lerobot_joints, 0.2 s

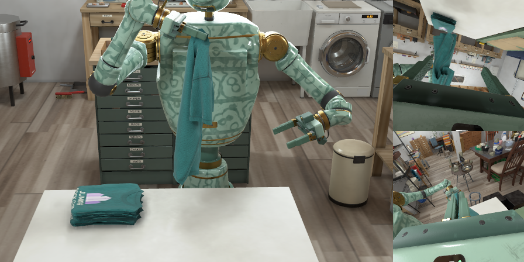R joints 79 26 -24 110 124 -96 31, 424 -42 1413, 20 92 -34, 98 -22 -1, 5. L joints 11 48 -3 107 137 -84 -41, 420 228 1071, 20 -92 -33, 98 21 0, 110. Torso joints 404. Base. Camera 2116 -125 1803, -92 4 -38, 4 100 1
{"right_j1.pos": 78.6, "right_j2.pos": 25.8, "right_j3.pos": -23.9, "right_j4.pos": 110.4, "right_j5.pos": 124.1, "right_j6.pos": -95.7, "right_j7.pos": 30.6, "right_grip.pos": 4, "left_j1.pos": 10.8, "left_j2.pos": 48.1, "left_j3.pos": -3.0, "left_j4.pos": 107.2, "left_j5.pos": 137.4, "left_j6.pos": -83.6, "left_j7.pos": -40.7, "left_grip.pos": 100, "t1.pos": 404.4, "forward.pos": 0.0, "left.pos": 0.0, "turn_left.pos": 0.0}

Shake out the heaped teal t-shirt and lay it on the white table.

{"right_j1.pos": 78.7, "right_j2.pos": 24.8, "right_j3.pos": -23.1, "right_j4.pos": 106.1, "right_j5.pos": 132.3, "right_j6.pos": -97.8, "right_j7.pos": 24.3, "right_grip.pos": 3, "left_j1.pos": 11.5, "left_j2.pos": 46.4, "left_j3.pos": -5.1, "left_j4.pos": 105.9, "left_j5.pos": 135.1, "left_j6.pos": -83.7, "left_j7.pos": -41.8, "left_grip.pos": 100, "t1.pos": 404.4, "forward.pos": 0.0, "left.pos": -0.1, "turn_left.pos": 0.0}
